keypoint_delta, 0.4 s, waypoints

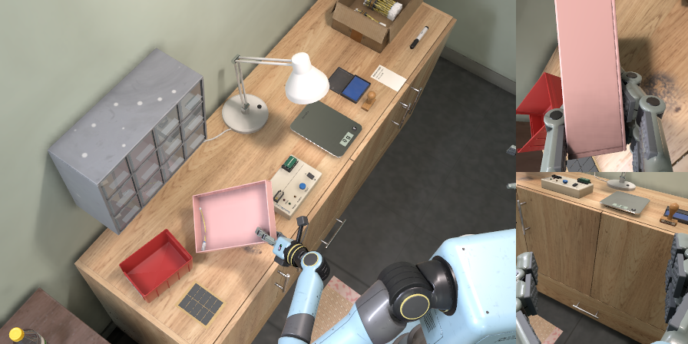R 878 1569 917, -98 7 19, 17 -17 97, 104. L 75 1553 671, -61 46 64, 69 70 16, 2. Camera 1720, 4 87 49, 100 -4 0

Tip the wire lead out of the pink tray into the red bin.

R500500500 L489438517466472487473486474
